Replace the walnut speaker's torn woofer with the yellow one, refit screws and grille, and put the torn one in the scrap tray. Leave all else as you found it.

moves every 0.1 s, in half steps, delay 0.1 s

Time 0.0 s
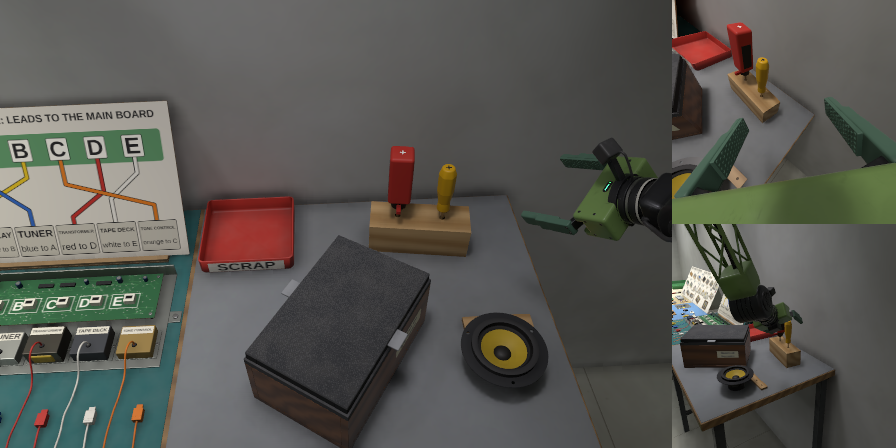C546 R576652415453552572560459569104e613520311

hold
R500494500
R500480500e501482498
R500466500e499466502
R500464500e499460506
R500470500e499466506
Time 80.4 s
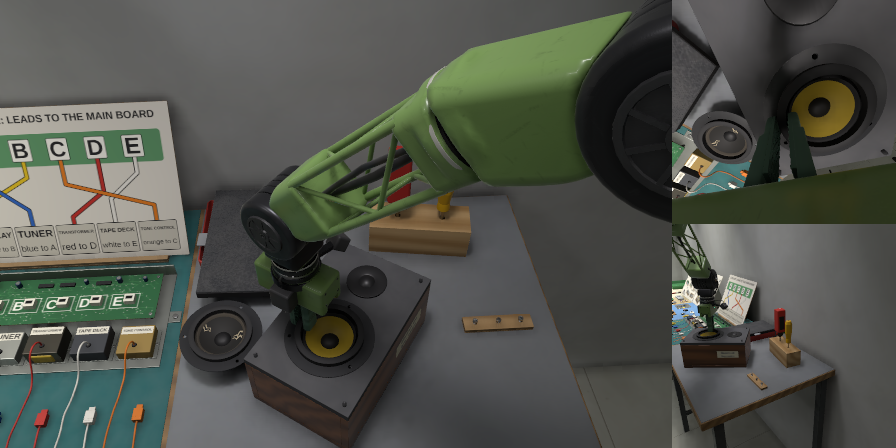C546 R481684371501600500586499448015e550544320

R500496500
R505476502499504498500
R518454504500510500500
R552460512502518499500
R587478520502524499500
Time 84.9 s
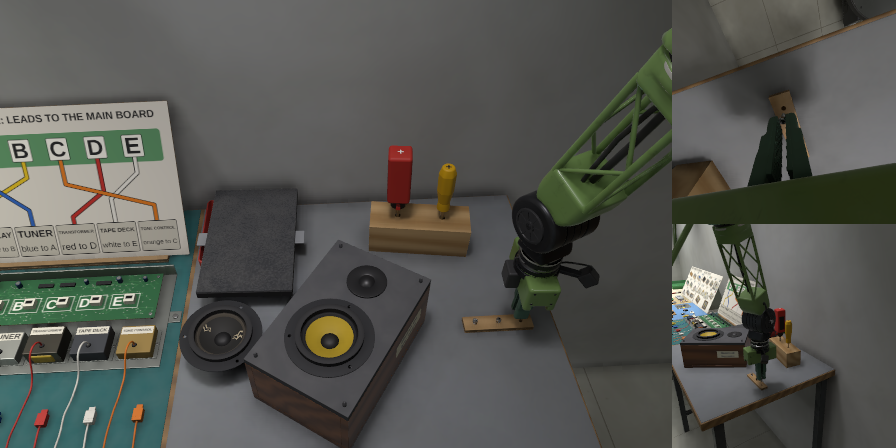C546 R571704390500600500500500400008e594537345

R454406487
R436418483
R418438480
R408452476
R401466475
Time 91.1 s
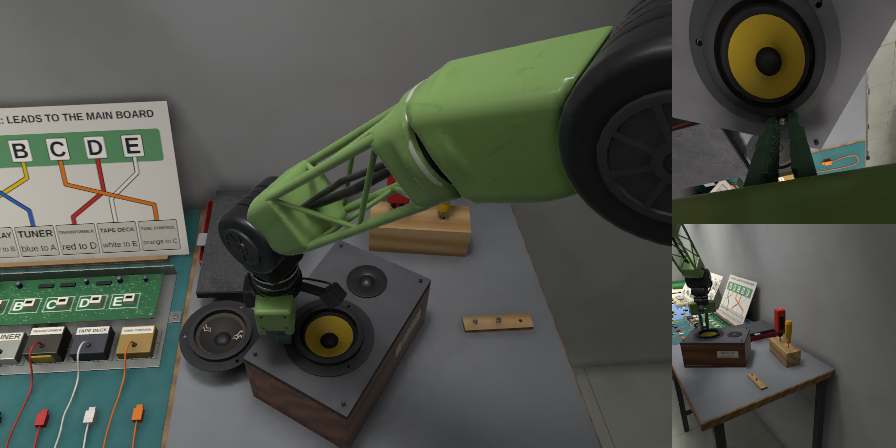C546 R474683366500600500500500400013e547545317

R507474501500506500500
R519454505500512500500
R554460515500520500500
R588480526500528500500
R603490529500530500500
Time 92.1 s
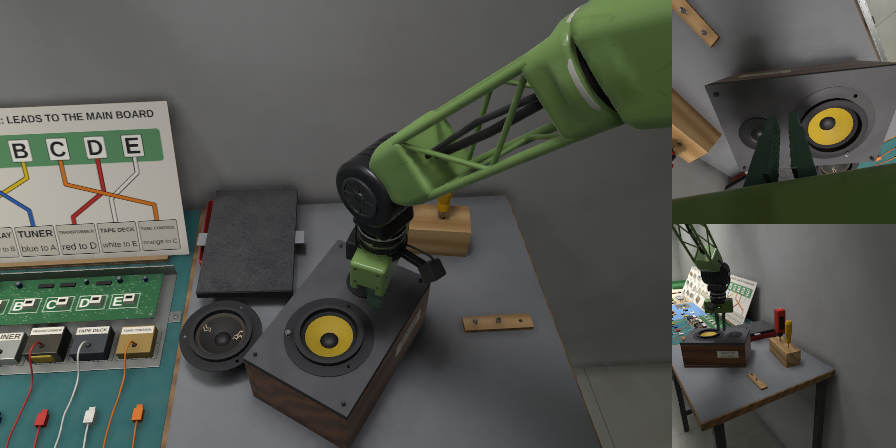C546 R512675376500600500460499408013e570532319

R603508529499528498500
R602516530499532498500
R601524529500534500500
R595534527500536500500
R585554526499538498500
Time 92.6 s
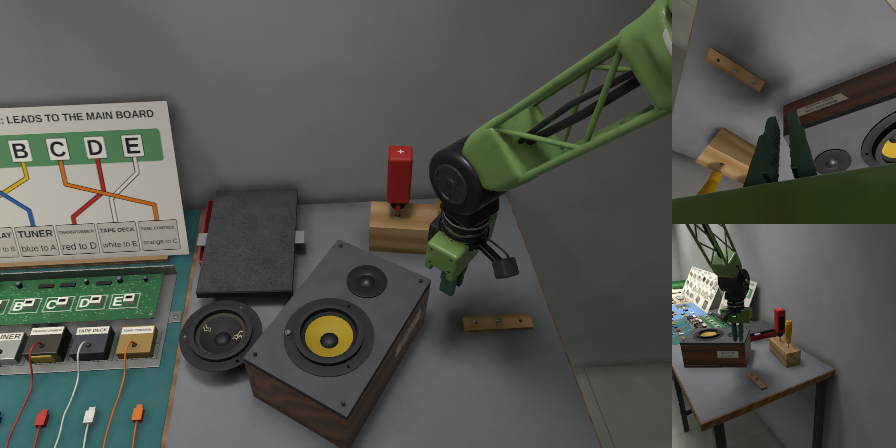C546 R540679384499600500434499425013e585528324

R571572520501538497500
R546588513502534499500
R522594506500528500500
R508580502500518500500
R503556501502508499500
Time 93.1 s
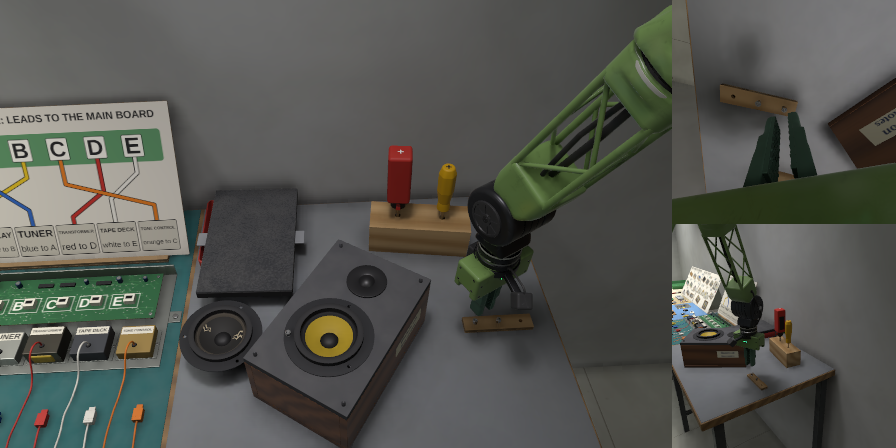C546 R554701388500600499414499449013e585536339

R502528499
hold
R500500500
hold
hold
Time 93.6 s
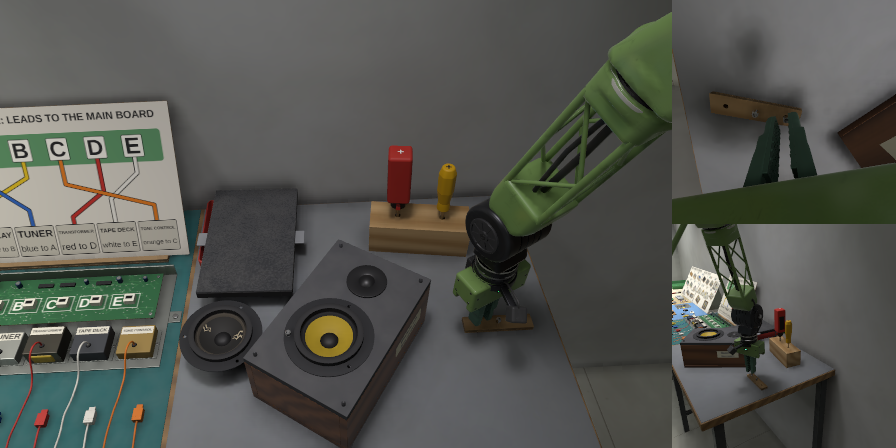C546 R554707388500600500413500451013e582540344

hold
R500516500
R497530499497500499500
R498524501
R500506500
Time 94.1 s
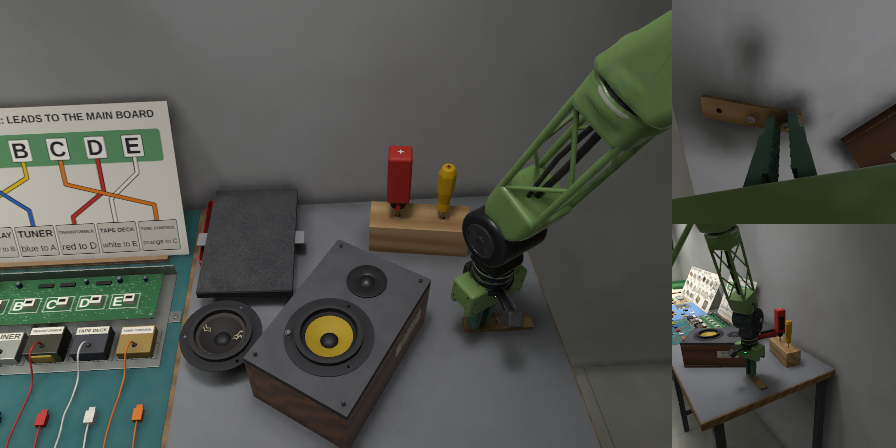C546 R553711388500600499413500451013e581543346

hold
R500500500500500500487
R500500500
hold
hold
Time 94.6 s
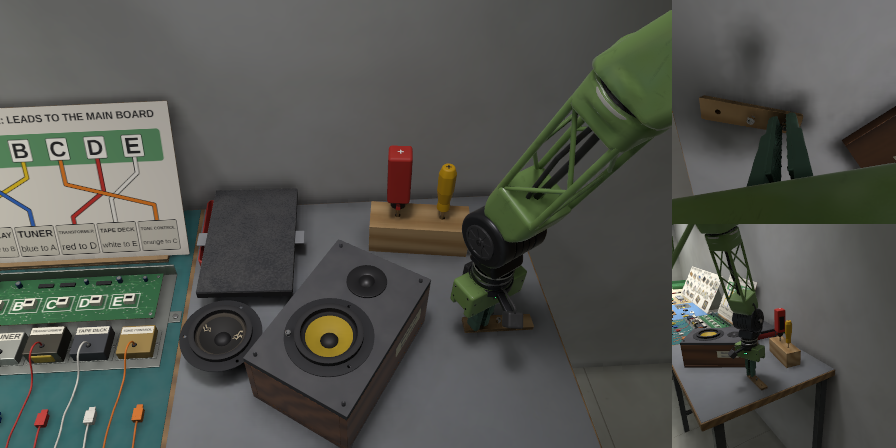C546 R554711388500600499413500451008e580543347

hold
hold
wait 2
R500470500
R497440499
R487416489
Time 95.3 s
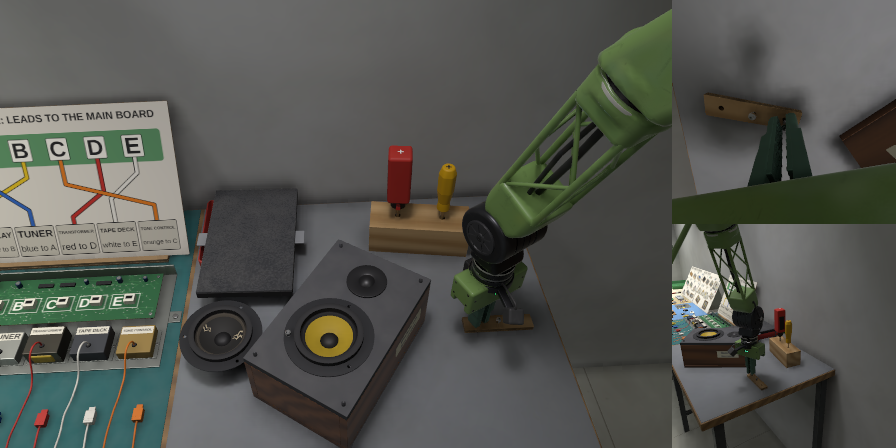C546 R554707388500600499413500451008e581542345

R473410481
R455414468
R438430459
R426446450
R420456444
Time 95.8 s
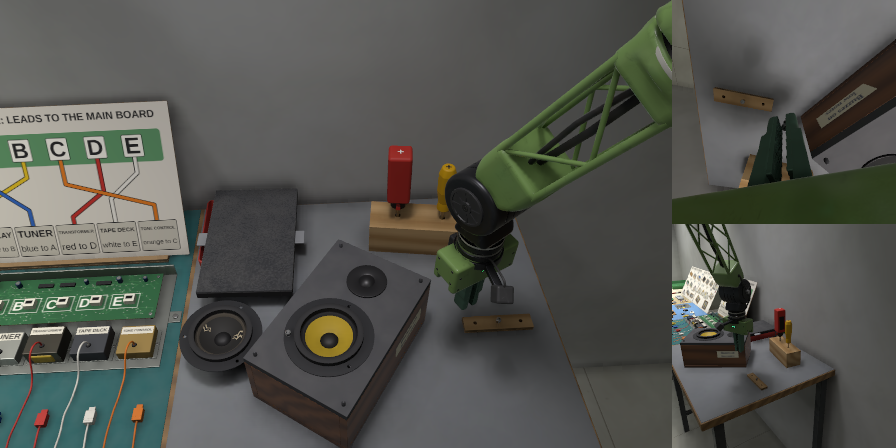C546 R542685380500600500413500451008e585530327

R416466444
R415476442
R415480442
R412484441
R414488440
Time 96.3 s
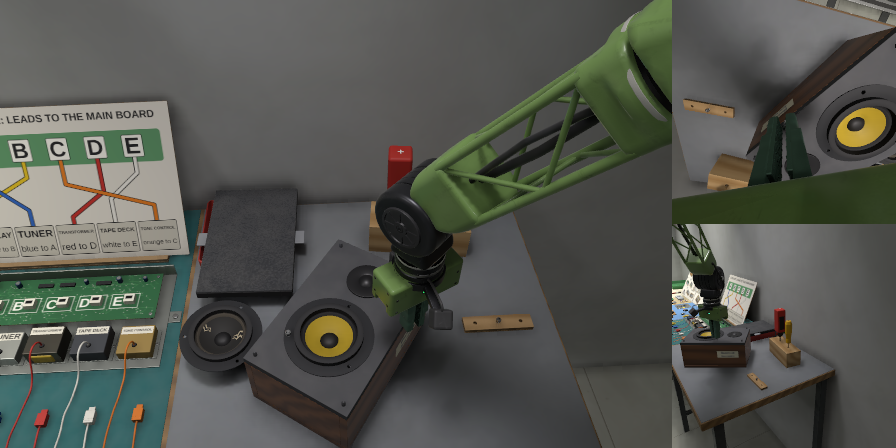C546 R518676364501600500413500451008e576527314

R416490444
R429494450
R445498462
R470498480
R490498494
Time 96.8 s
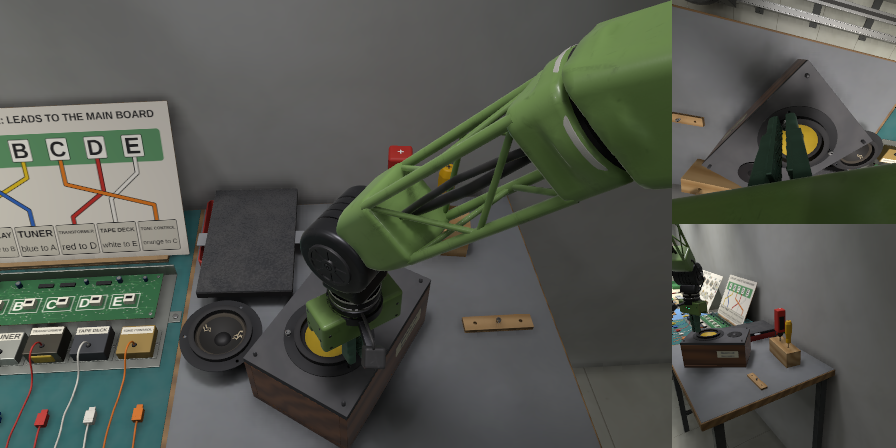C546 R499675351501600499413500451008e566529306

hold
hold
R501518502
R501534502
R499534503
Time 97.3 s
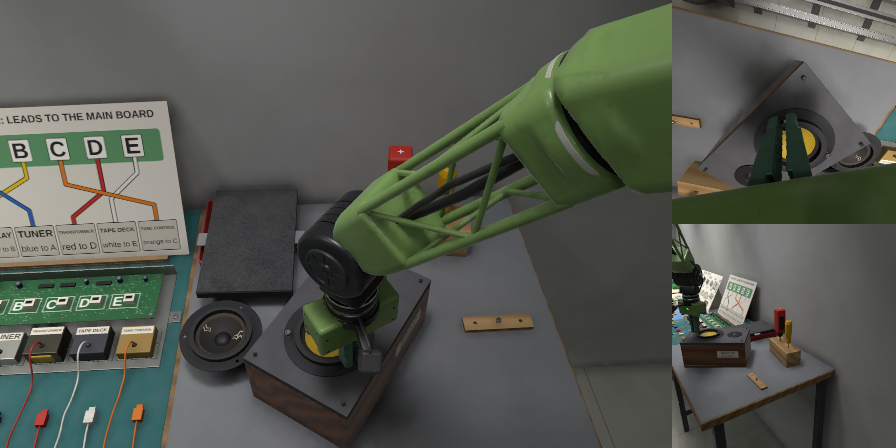C546 R499677351500600499413500451008e564529306

R500524500
R500520500
R500516500
hold
hold
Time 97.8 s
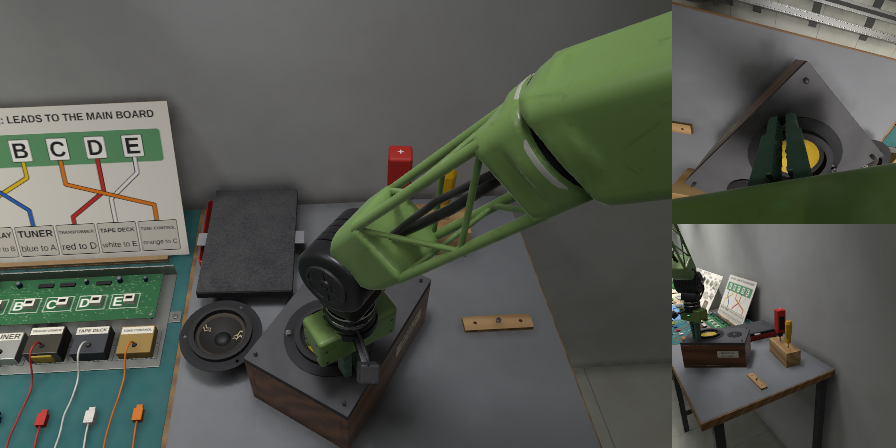C546 R498683351500600499413500451008e561532308

hold
R502500499500500500510
R502500499500500500505
hold
hold
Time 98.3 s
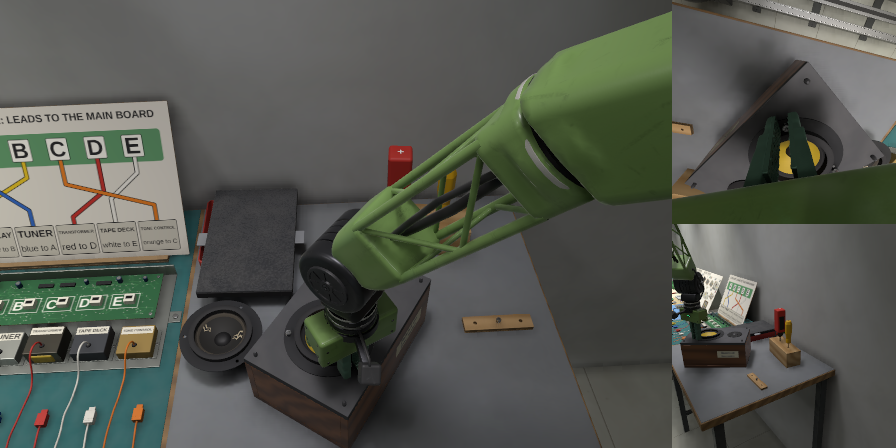C546 R499683351500600499413500451013e561532308

R504490503500502500500
R511472508500506500500
R532468521502514499500
R561480539502522499500
R578494550500528500500
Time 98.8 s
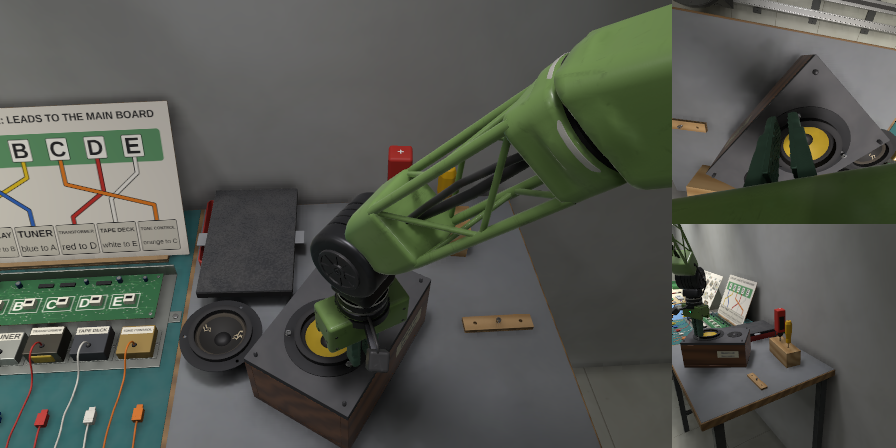C546 R504678354500600500409500457013e565530308

R585498553500530500500
R586498551500530500500
R584500552500530500500
R585500553502530499500
R585500553502530499500
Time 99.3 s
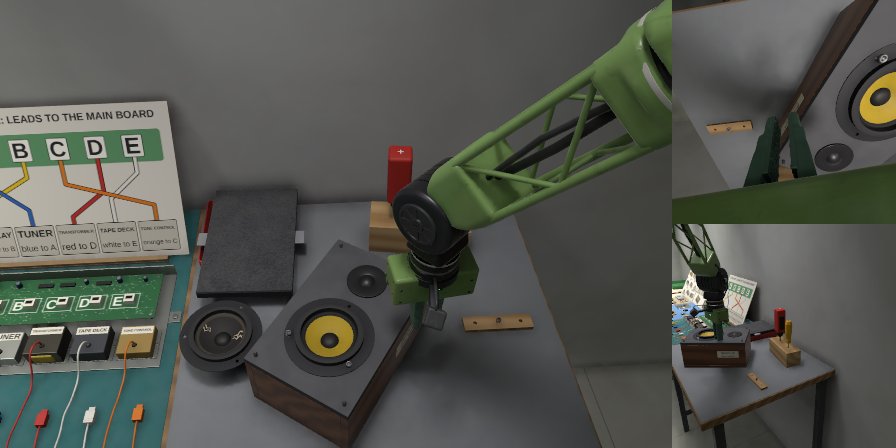C546 R527678369499600500401499485013e578526315

R584506552500530500500
R584510552500530500500
R582518553501532497500
R580526549501536497500
R574542546500538500500
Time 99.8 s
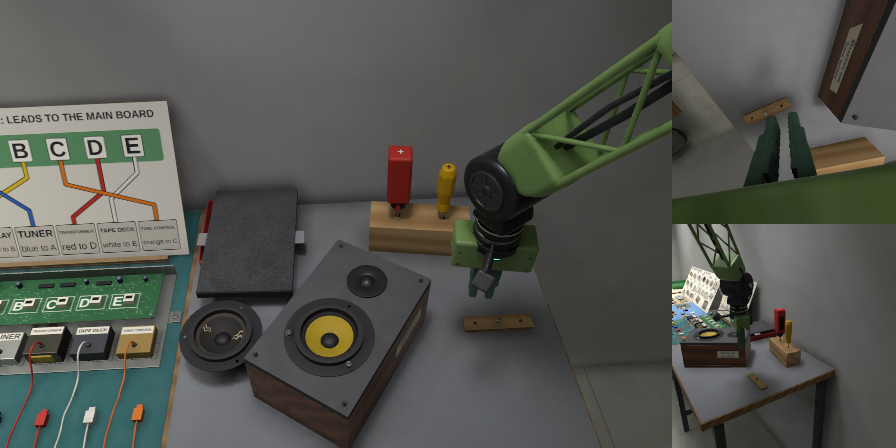C546 R551681383500600500401500516013e590526324

R564558540500540500500
R546574529502536499500
R525586516502530499500
R510580506500522500500
R502562503500512500500
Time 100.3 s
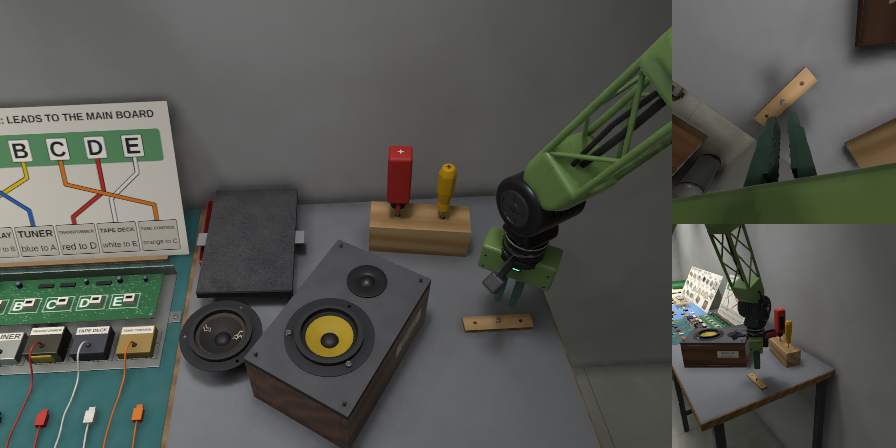C546 R564700391500600500412500547013e592534340

R502536499502504499500
R499514498
hold
R500500500
hold
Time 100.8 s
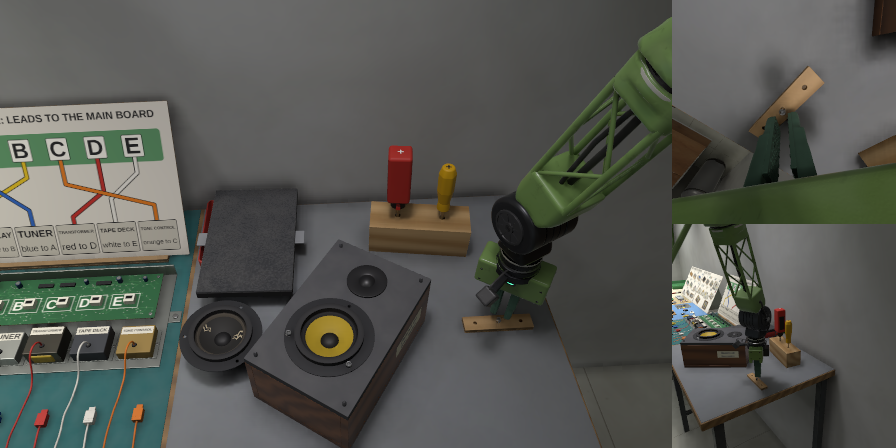C546 R564707391500600500413500550013e589539346

R500500500
R500502500
R499516498500502500500
R501530497
R502524499
R500506500498500501500
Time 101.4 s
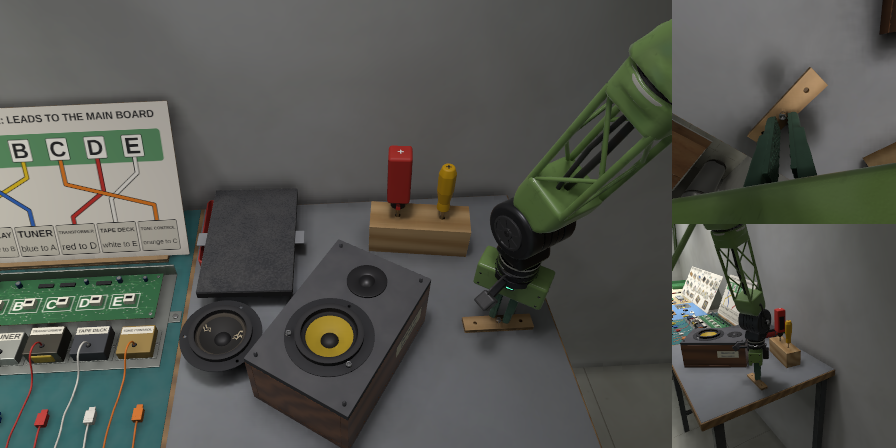C546 R564710391500600500414500551013e587542349

hold
R500500500500500500500
hold
R500500500500500500487
hold
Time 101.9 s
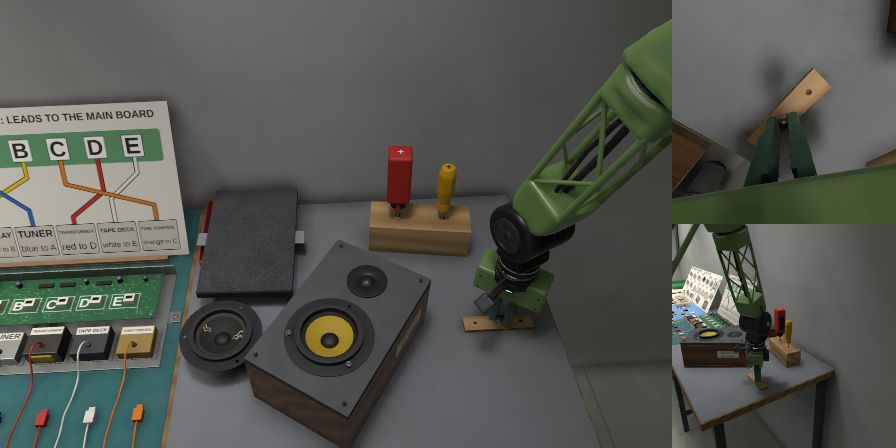C546 R564711391500600500414500551013e587542349

hold
hold
hold
hold
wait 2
R500472500
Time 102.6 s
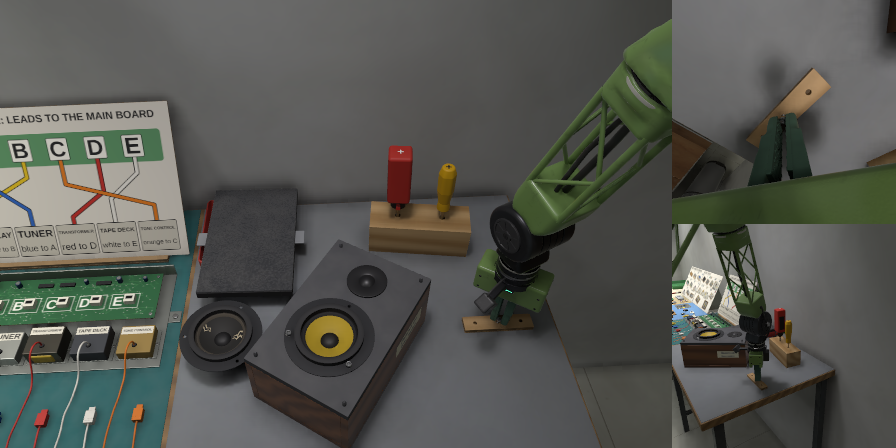C546 R564711391500600500414500551008e587542349

R498442501
R495418498
R487410498
R473406492
R454412491
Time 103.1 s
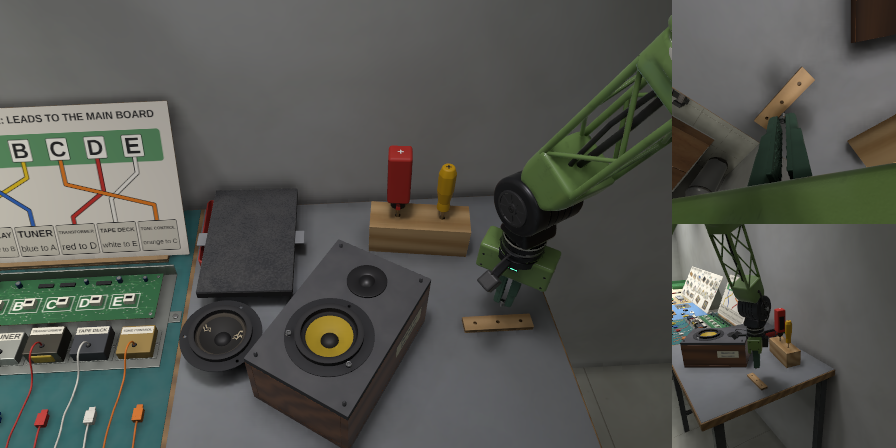C546 R562695391500600500414500551008e593533338

R435428490
R423442486
R411460484
R403474483
R401488482
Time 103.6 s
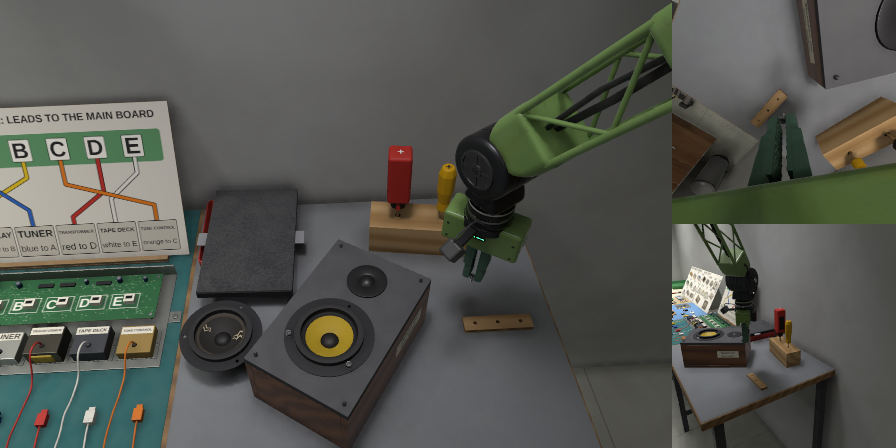C546 R544676387500600500414500551008e589527325

R401498482
R399502483
R401500482
R403500483
R409502484
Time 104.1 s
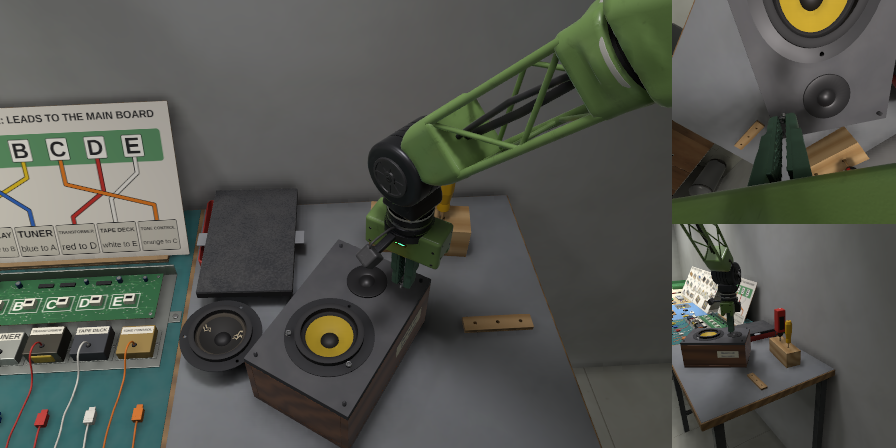C546 R516674382500600500414500551008e574531322

R424502487
R447502491
R475500496
R492500498
hold
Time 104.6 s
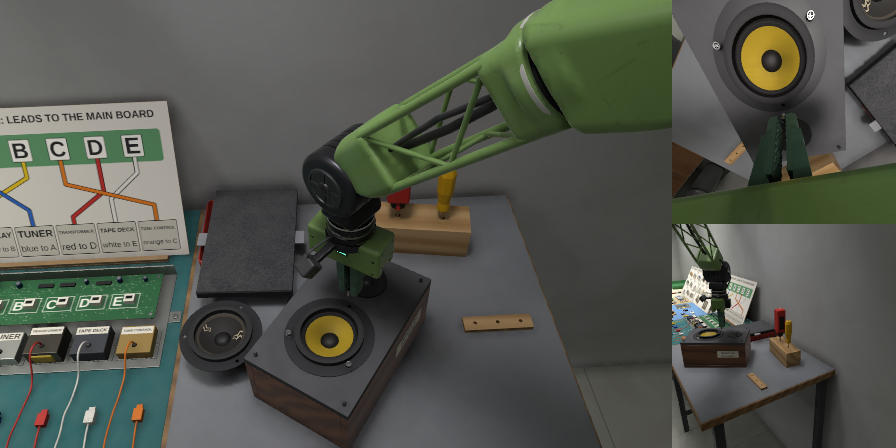C546 R499674380500600500414500551008e564536321

hold
hold
R503518501
R503534501
R501534502
R500524500
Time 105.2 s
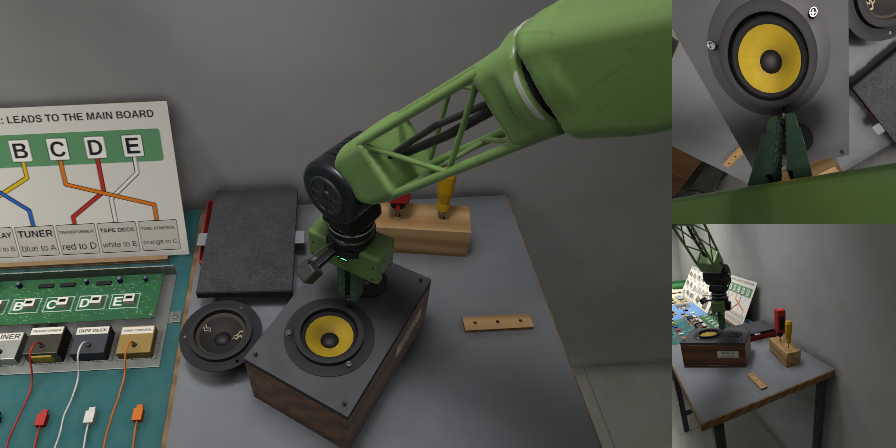C546 R499678380500600500414500551008e563538323

R500518500
R500516500
hold
hold
hold
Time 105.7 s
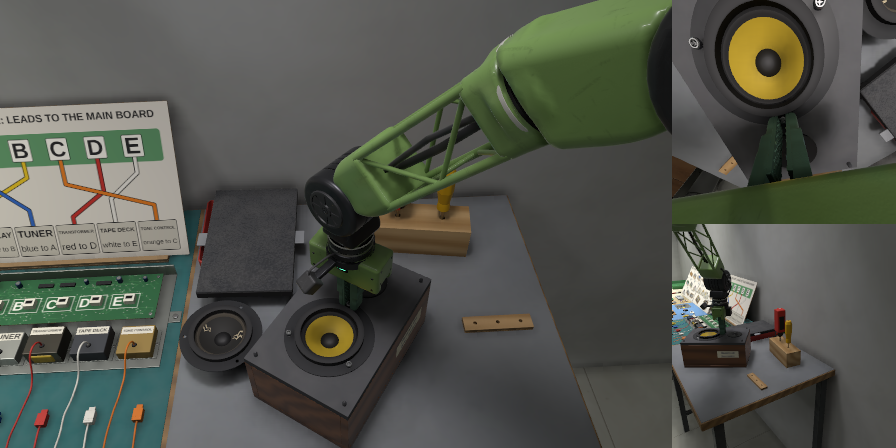C546 R499683380500600500414500551008e561540324

R500500500500500500510
R500500500500500500505
hold
hold
R501488502501502497500
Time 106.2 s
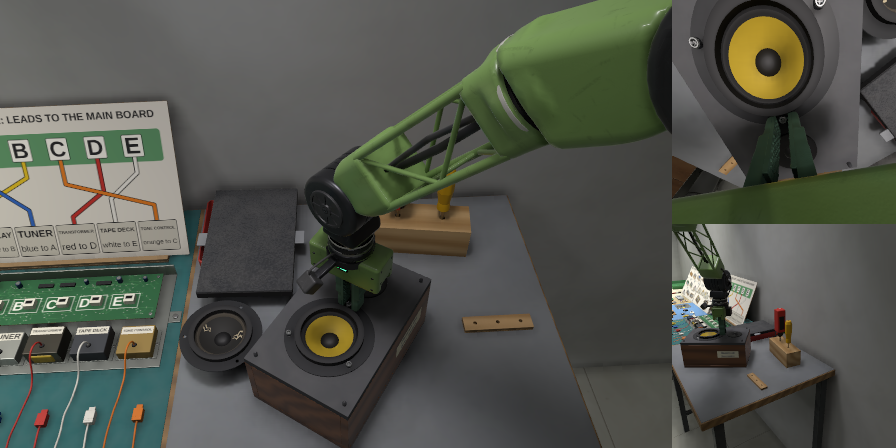C546 R499683380500600499414500551013e561540324

R504464503501508493500
R508454518499520487511
R513464552501532477500
R517482580504540470517
R521490591505544468500
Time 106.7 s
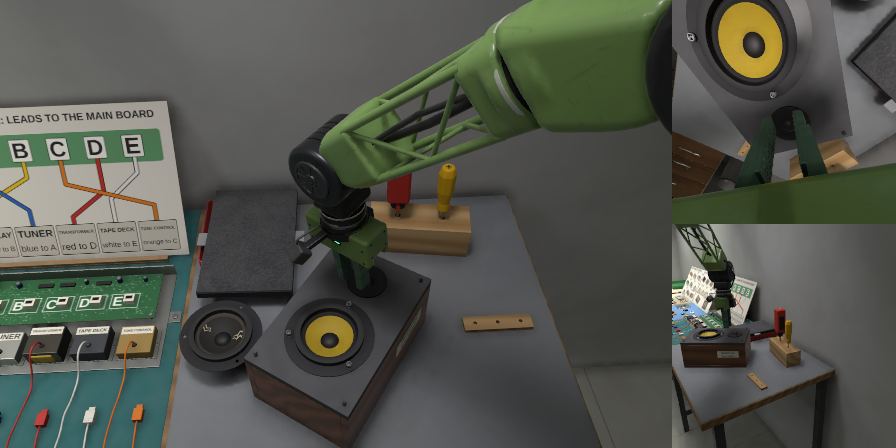C546 R501675387513599499426511566027e561540325

R524492596507544468508
R523498599511542466500
R521498596514540467509
R521498598515538466500
R522500597518538467509
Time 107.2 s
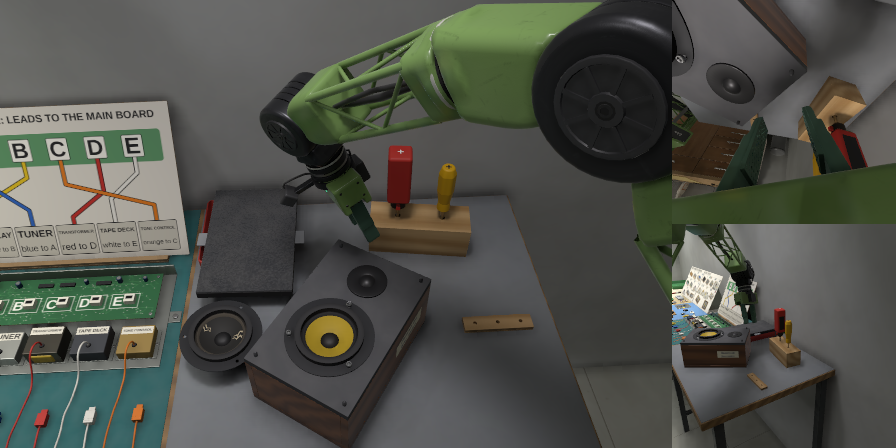C546 R507673413541591496463521591048e553556342

R521504598520538466500
R522504593522536465509
R519510588524532466500
R516514569523528471504
R511520544517520477500
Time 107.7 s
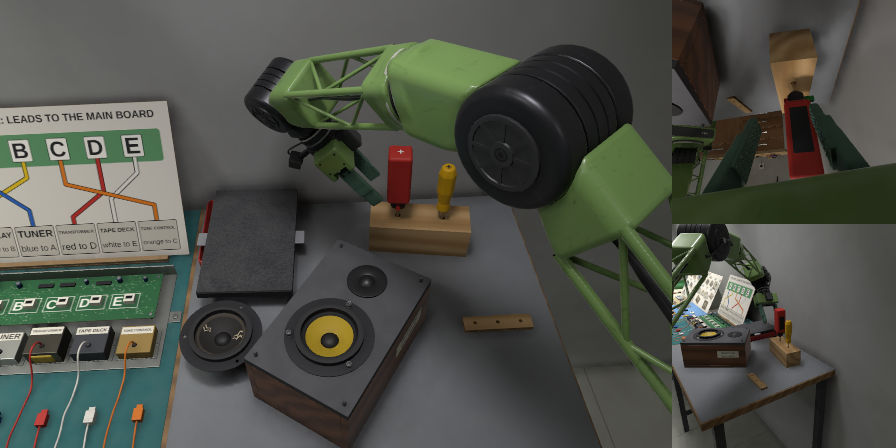C546 R512673438565576494501507600066e544581360

R508516523512512484500
hold
hold
hold
hold
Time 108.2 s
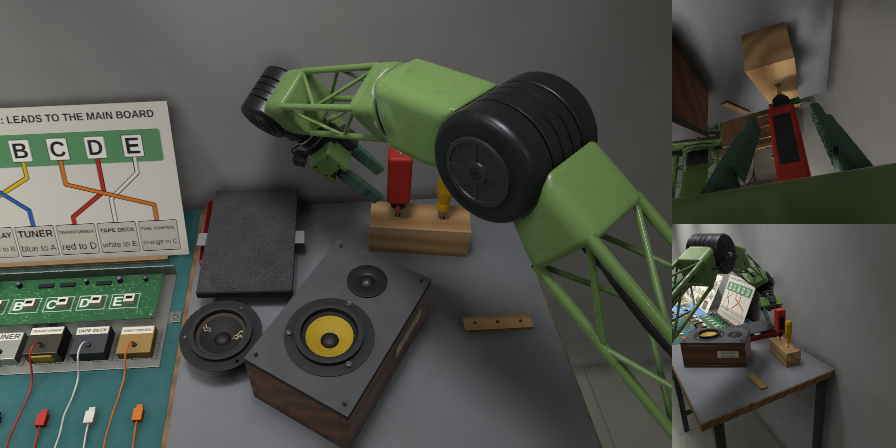C546 R514676443571570494509500600067e541592366

R520520498
R537538497
R545546495
R543544490
R528528480
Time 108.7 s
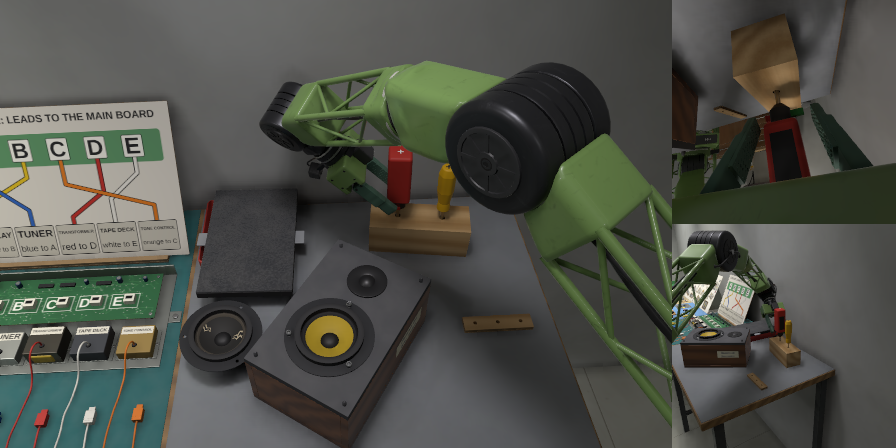C546 R522684442572570494509500600067e543590366

R510512474
R500502479500500500500
R499496494
R499468510499500503500
R499442519500500509500
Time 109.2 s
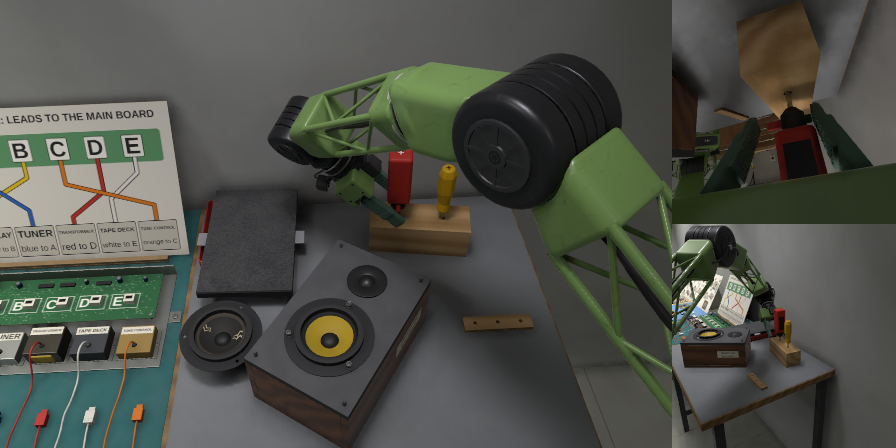C546 R524686438572570494508500600067e545586365

R499446514502500529500
R498470508504500548500
R499482503504500557500
R496492500505500559497
R493498499505500559500
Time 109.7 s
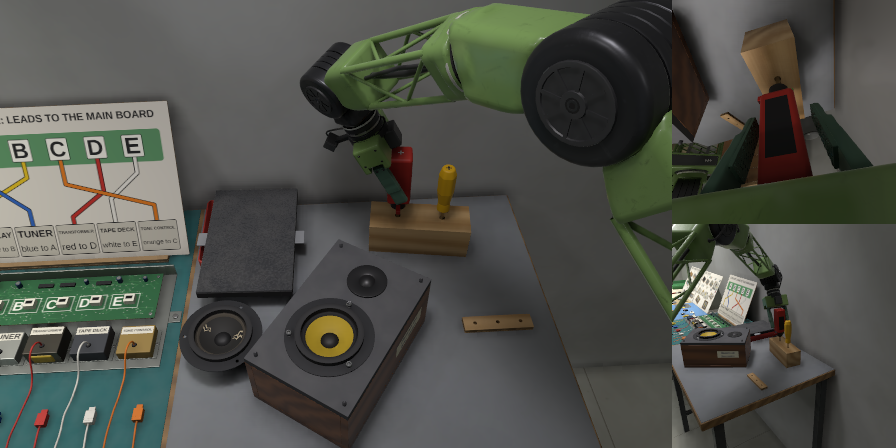C546 R524676441542591497508500600067e558569361

R493498499504500557496
R497500502503500546500
R498500501501502534500
R496500500502500520500
hold
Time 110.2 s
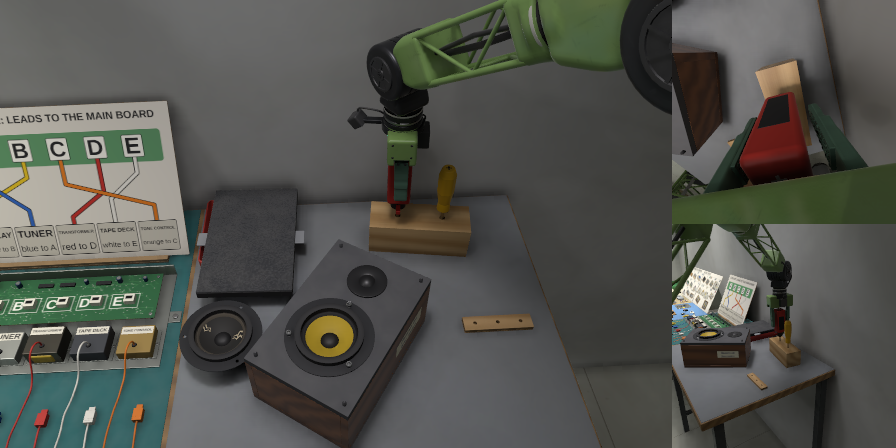C546 R522675441502600500509500600062e574554357

hold
hold
R502502499498500501460
R500502500498500501460
R500500500500500500460
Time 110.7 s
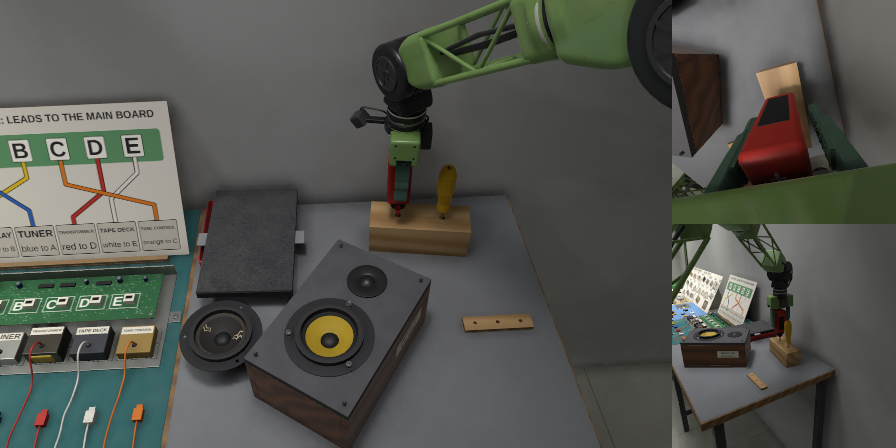C546 R522676441500600500508500600062e575554356

hold
hold
hold
R500500500500502500460
R500500500500502500460
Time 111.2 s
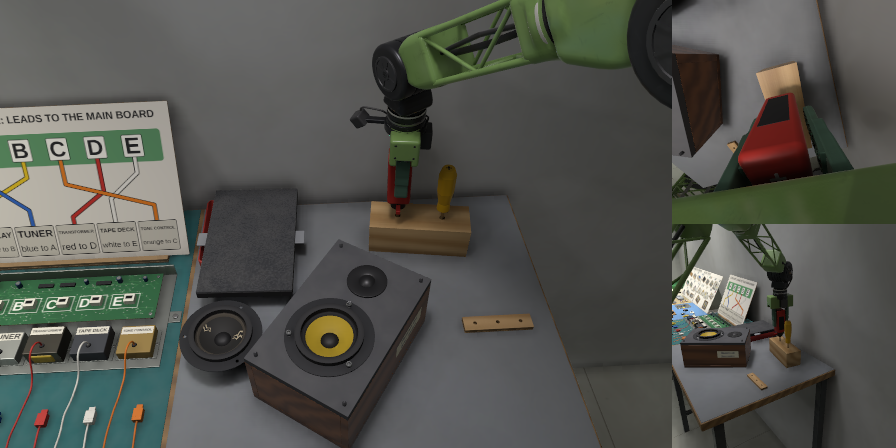C546 R522675441500600500508500600043e575554356

R500500500500500500490
R500500500500498500490
R500500500500500500490
hold
hold
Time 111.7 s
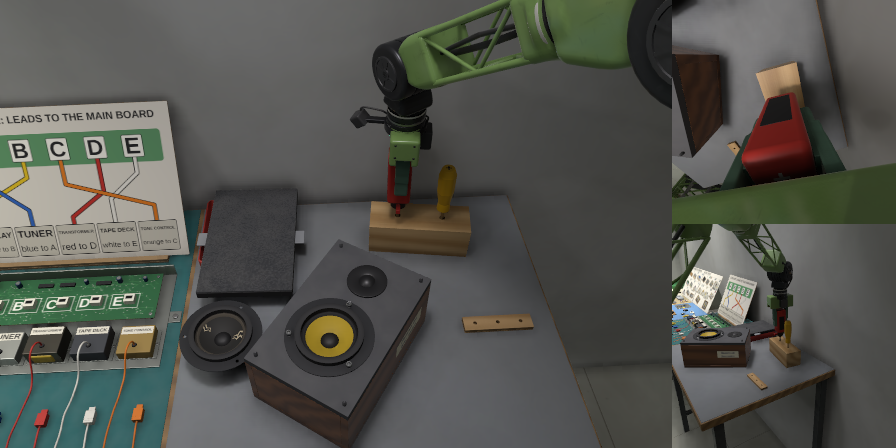C546 R522675441500600500509500600042e575554356

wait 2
R500472500
R500442500
R500420500
R500414500
R497408495
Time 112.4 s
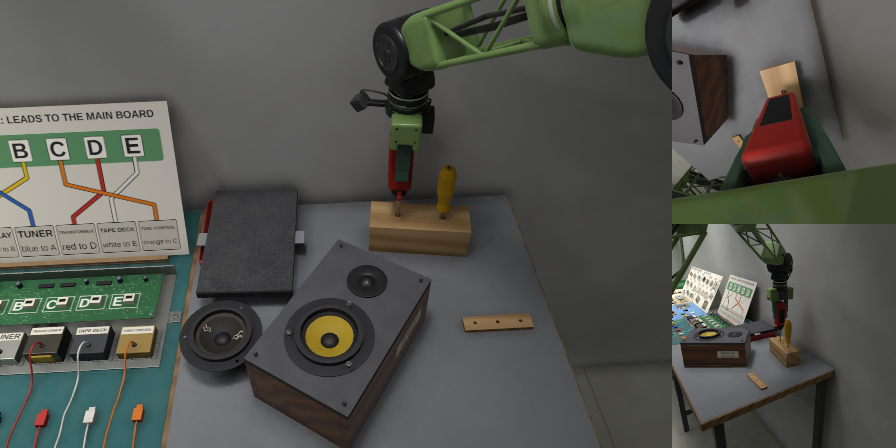C546 R522665441500600500509500600042e577550353

R495402487
R488412466
R478426441
R470446421
R465464412
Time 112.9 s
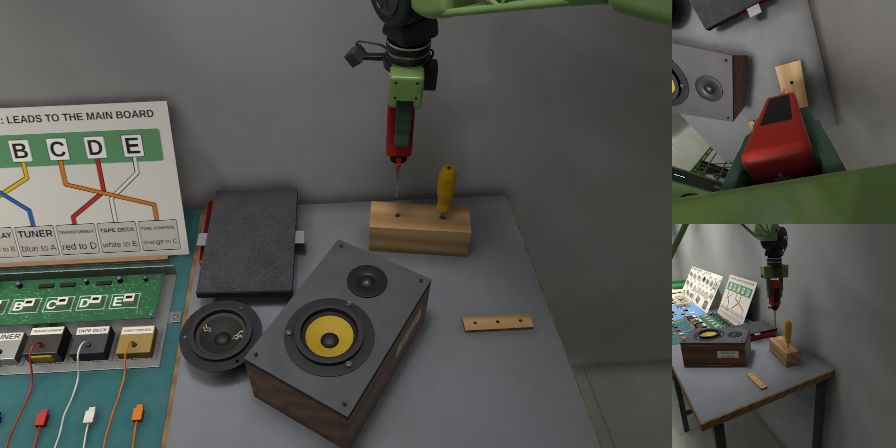C546 R519641433500600500509500600042e580540342

R464478408
R464486403
R463494401
R463498401
R464498403
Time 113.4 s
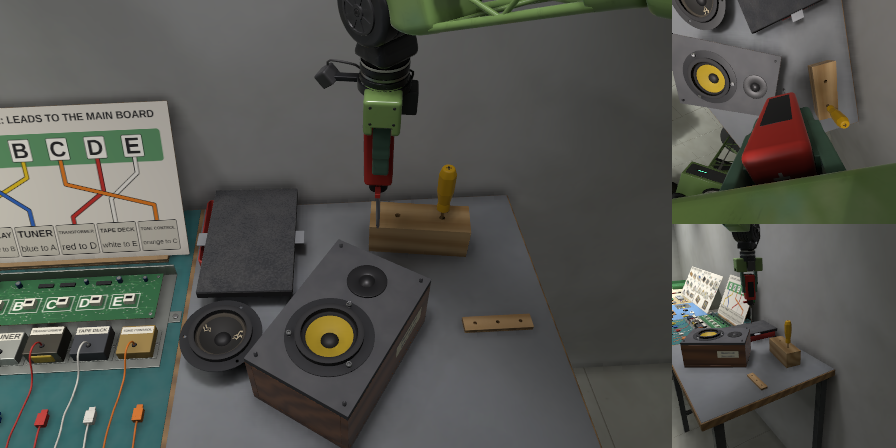C546 R509636407500600500509499600042e579531325

R464500403
R463502406
R467506413
R479522445
R493534479
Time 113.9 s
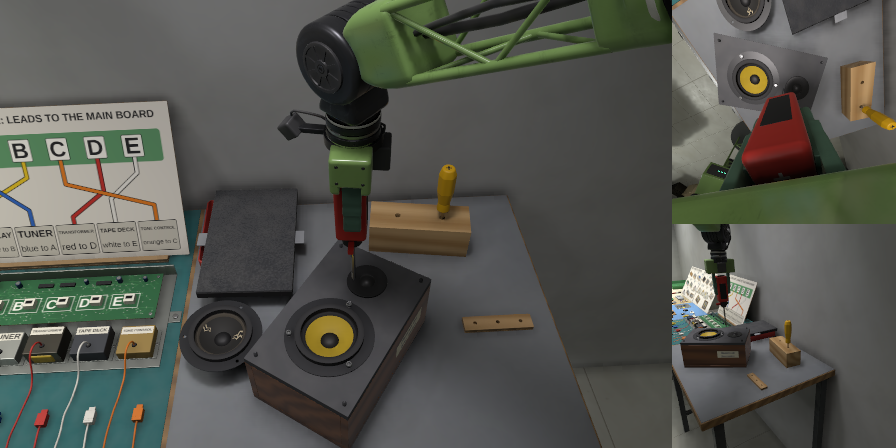C546 R499637381501600501509499600042e577525310

R499524498
R502504499
hold
hold
R501508502499498503500
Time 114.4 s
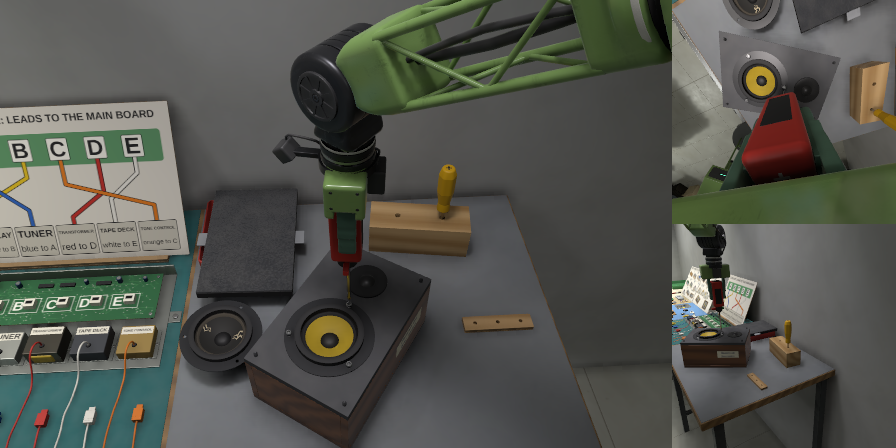C546 R498642378500600500509500600042e575526310

R504516503
R502518503
R500514500
R500512500
R500512500
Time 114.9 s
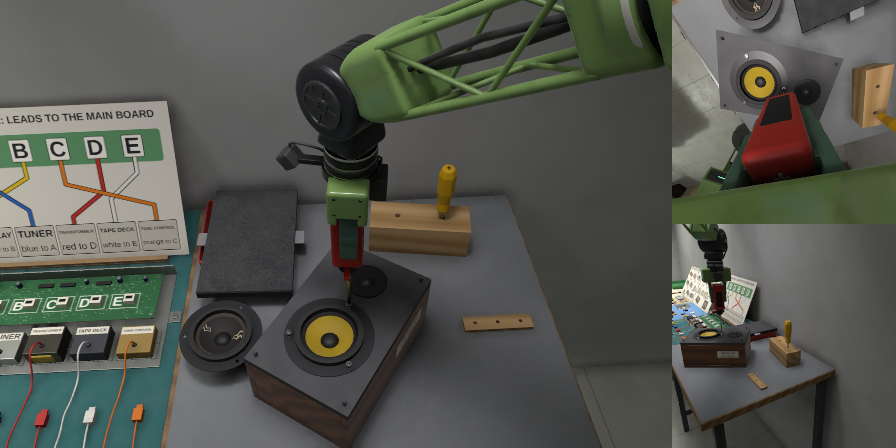C546 R498645379499600500508501600042e575526311

R500514500
hold
hold
hold
hold
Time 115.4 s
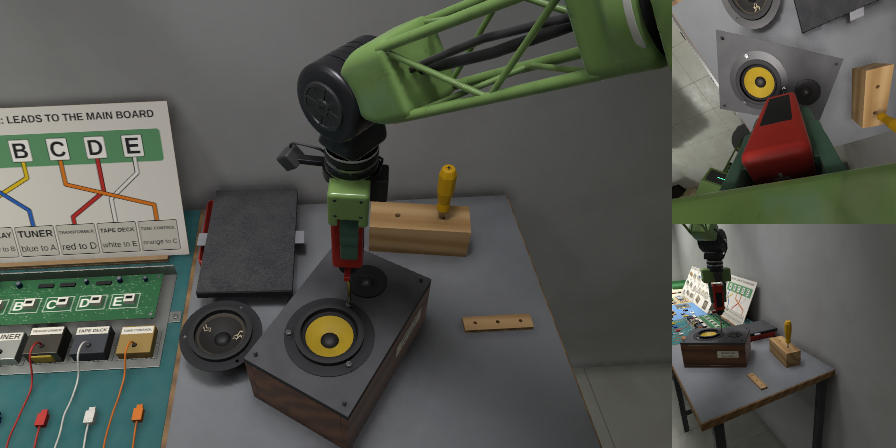C546 R499645378499600500508500600042e575526311

R498514501
hold
R500514500
R500514500
hold
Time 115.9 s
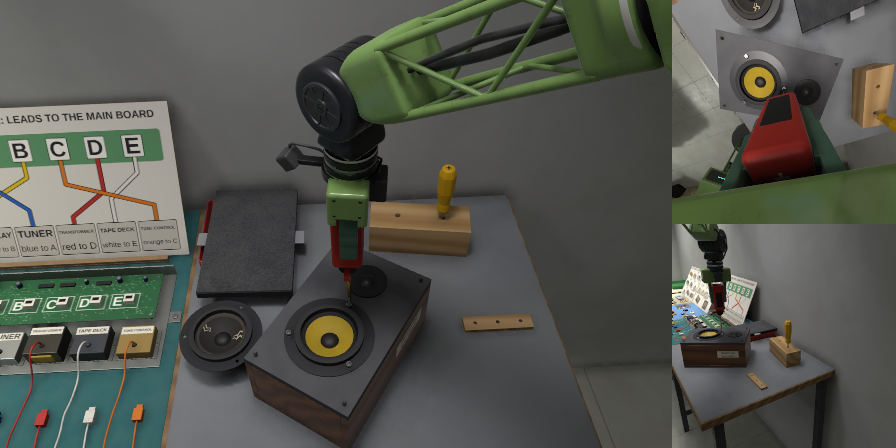C546 R499646379499600500508500600042e575527312

hold
R500514500
hold
hold
R498514501
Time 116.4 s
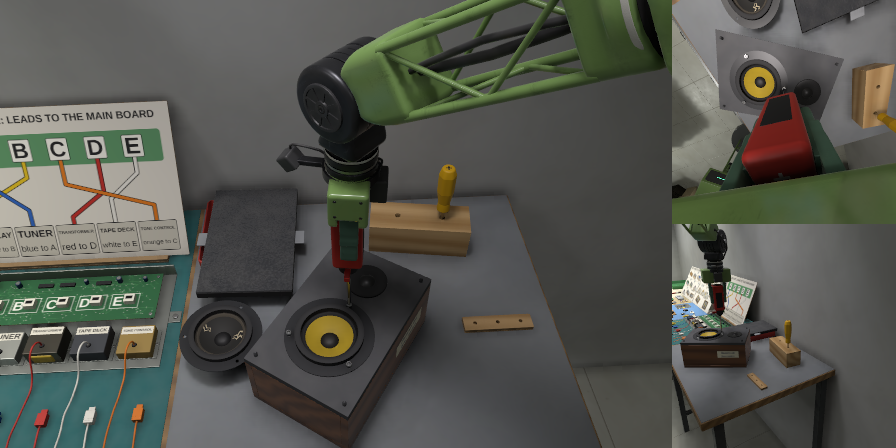C546 R499646378499600500508500600042e575527312

hold
R500514500
R500514500
hold
hold
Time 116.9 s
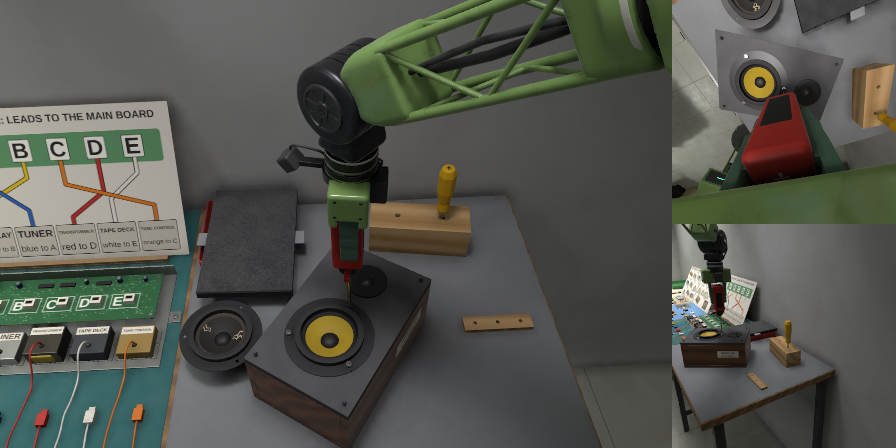C546 R499646378499600500508500600042e575527312

R500514500
hold
R500514500
hold
R498516501500502500500
